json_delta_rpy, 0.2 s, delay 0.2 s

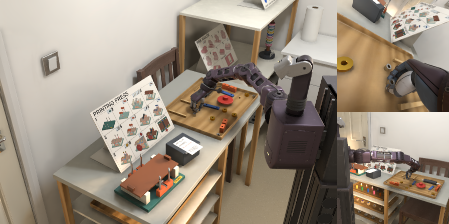R 368 -587 18, 0 0 -100, 87 49 -1, 10, tips 13 29 104, 20 51 105, 5 52 105, -8 34 53, -18 33 47. Base. Camera 459 1166 1153, 3 -84 -55, -100 -4 0

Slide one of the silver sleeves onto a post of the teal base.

{"arm": {"position": {"x": 5.7, "y": 12.0, "z": 17.2}, "rotation": {"roll": 0.1, "pitch": 0.0, "yaw": 0.5}, "grip": 0.00, "ring": {"ring_x": 0.1, "ring_y": -0.1, "ring_z": -1.6}, "little": {"little_x": -0.6, "little_y": 0.0, "little_z": -1.5}}}
